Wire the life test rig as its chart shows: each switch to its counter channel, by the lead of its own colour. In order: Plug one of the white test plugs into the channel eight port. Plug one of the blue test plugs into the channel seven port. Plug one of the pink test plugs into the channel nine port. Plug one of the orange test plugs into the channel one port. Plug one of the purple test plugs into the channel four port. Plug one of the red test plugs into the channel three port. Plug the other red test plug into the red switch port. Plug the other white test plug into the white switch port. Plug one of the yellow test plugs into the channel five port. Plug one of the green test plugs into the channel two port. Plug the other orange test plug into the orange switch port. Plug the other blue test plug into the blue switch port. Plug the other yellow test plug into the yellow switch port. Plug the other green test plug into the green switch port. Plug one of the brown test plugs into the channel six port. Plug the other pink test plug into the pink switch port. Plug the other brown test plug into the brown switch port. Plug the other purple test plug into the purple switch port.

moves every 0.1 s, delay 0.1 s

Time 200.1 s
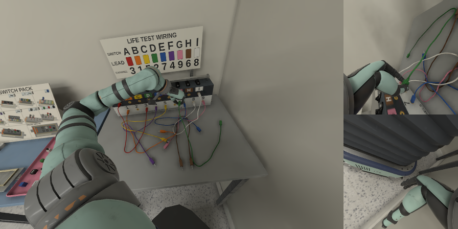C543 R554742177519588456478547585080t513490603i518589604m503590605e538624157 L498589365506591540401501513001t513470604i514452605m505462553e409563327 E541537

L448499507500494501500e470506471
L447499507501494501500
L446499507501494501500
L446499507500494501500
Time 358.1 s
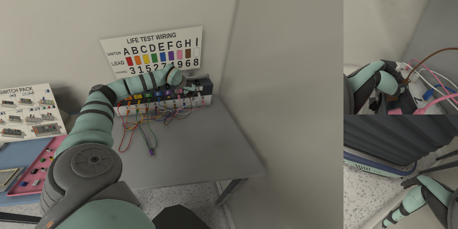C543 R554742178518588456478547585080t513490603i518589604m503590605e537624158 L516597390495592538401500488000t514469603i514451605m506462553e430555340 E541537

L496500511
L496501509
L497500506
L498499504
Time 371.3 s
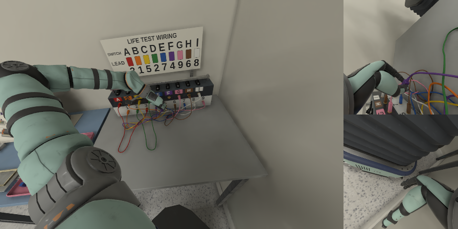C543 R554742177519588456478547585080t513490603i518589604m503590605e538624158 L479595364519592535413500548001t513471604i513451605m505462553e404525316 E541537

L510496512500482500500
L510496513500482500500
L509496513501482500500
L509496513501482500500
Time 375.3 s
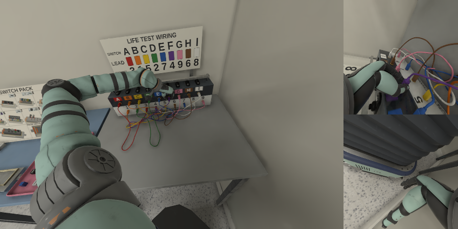C543 R554742177519588456478547585080t513490603i518589604m503590605e537624158 L486598389496593537401500490001t515470604i514452605m506462552e409542327 E541537

L496500511501499501500t503468482i507532480
L496500511
Lt503469483
L498499505
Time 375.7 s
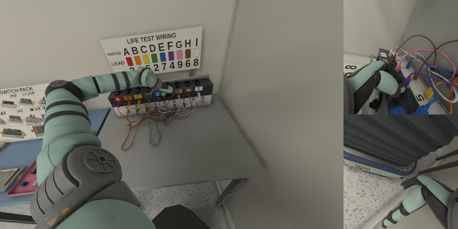C543 R554742178518588456478547585080t513490603i518589604m503590605e537624158 L486598391495593537401499490000t516469603i514452605m506462552e410544329 E541537

L500499502
L500498502
L500498502
hold
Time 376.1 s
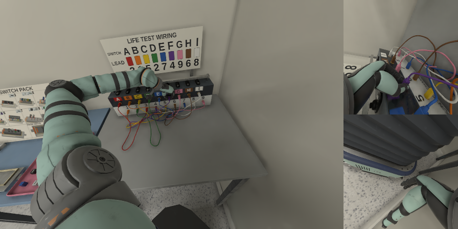C543 R554742177519588456478547585080t513490603i518589604m503590605e537624157 L487597390495593537401499490000t515470604i514452605m506462552e410543328 E541537

hold
L500498499
L500498496
hold
L500497497t503476488i505525486
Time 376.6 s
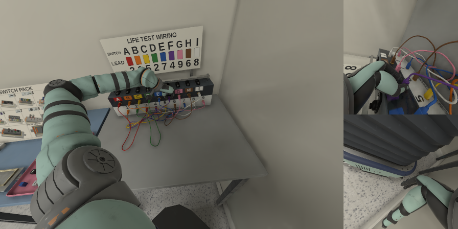C543 R554741177519588456478547585080t513490603i518589604m503590605e537624157 L487598389495592538401499489000t514470604i513452605m506462552e410543327 E541537

Lt501491497i501509497
Lt501501500i500499500
Lt501501500i500499500
Lt501501500i500499500
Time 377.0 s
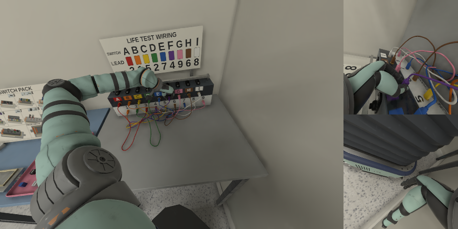C543 R554741177519588456478547585080t513490603i518589604m503590605e537624157 L487597388495592538401499489002t513471604i513451606m506462552e410542327 E541537

Lt501502500i500499500
Lt500505500i499495500m500500501
Lt500506500i500494499m500503503
Lt499504500m500500505
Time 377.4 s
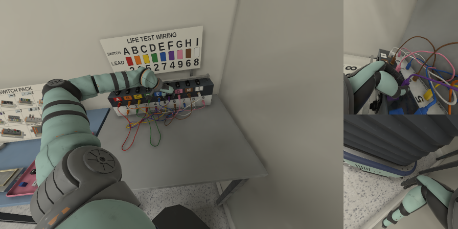C543 R554741177519588456478547585080t513490603i518589604m503590605e537624157 L487597388495592538401499489008t514475604i513447606m506462553e410542327 E541537

Li500498500m500500507
L500497497m500499506
L501493490m500500505
L502488480
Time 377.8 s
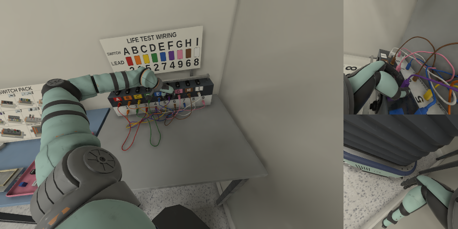C543 R554741177519588456478547585080t513490603i518589604m503590605e537624157 L487597388495592538401499489012t513478604i513443605m506463560e409542327 E541537

L503482467
L503479456t500503501i500497500
L503478451t500506501i500494500
L504478450t500503500i500497500
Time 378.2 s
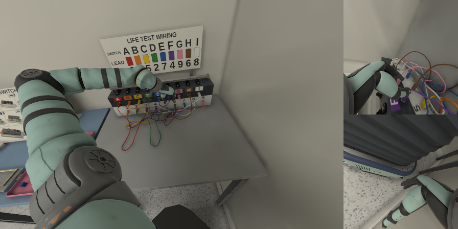C543 R554741177519588456478547585080t513490603i518589604m503590605e537624157 L488590373495592538401499489014t513479604i513442605m506463562e406532321 E541537

L504478451t500506500i500494500
L504479454t500501500i500499500
L503485467t500506500i500494500
L502493483t500508500i500492500
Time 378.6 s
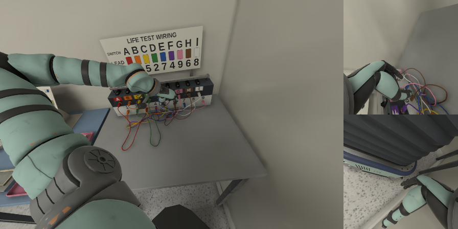C543 R554742177519588456478547585080t513490603i518589604m503590605e537624157 L489581353495592539401499489021t513484605i513437606m506463562e404517311 E541537

L501497494i500493500
hold
hold
hold
